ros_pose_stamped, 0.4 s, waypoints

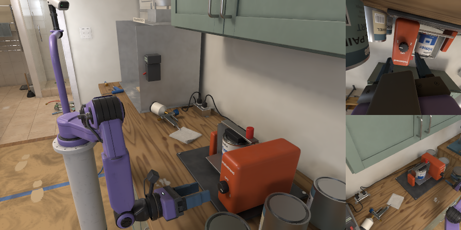R 322 -428 970, 100 0 0, 0 93 -36, 60. Camera 63 -869 1447, 34 84 -42, 93 -37 0
pose: {position: {x: 0.3217, y: -0.4277, z: 0.9699}, orientation: {x: -0.130, y: 0.695, z: -0.129, w: 0.696}}
gripper: {position: 0.0601}

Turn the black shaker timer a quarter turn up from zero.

finished: true
